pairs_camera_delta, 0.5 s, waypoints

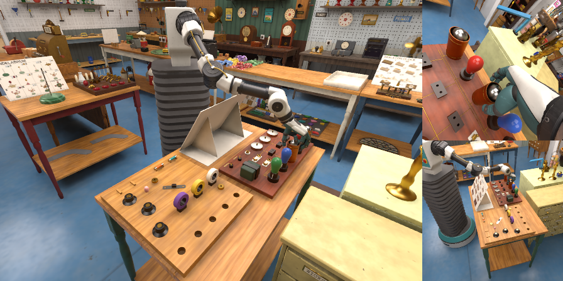R 373 18 978, -2 86 51, 99 10 -13, 64, tips 15 7 124, 24 86 126, 7 86 125, -10 40 66, -22 39 59. Base. Camera 597, 1 -86 -51

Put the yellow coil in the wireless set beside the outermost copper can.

position x=+9 y=-71 z=+0 thumb thumb_x=+0 thumb_y=+0 thumb_z=+0 index index_x=+0 index_y=+0 index_z=+0 middle middle_x=+0 middle_y=+0 middle_z=+0 ring ring_x=+0 ring_y=+0 ring_z=+0 little little_x=+0 little_y=+0 little_z=+0 | base forward=+1 left=+0 turn_left=+0.1
